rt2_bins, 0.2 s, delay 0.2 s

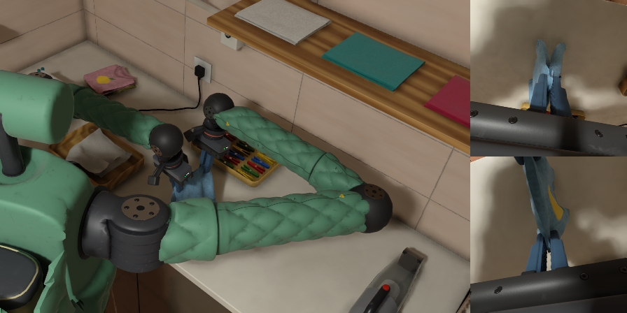R 562 -271 182, -18 10 -98, 49 87 0, 7. L 464 -216 181, 18 -10 -98, 49 87 0, 7. Base. Camera -601 -528 1340, 73 11 -68, 22 -97 8

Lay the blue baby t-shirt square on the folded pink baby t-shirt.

0 131 129 130 128 128 120 242 133 132 130 128 126 120 240 128 128 128
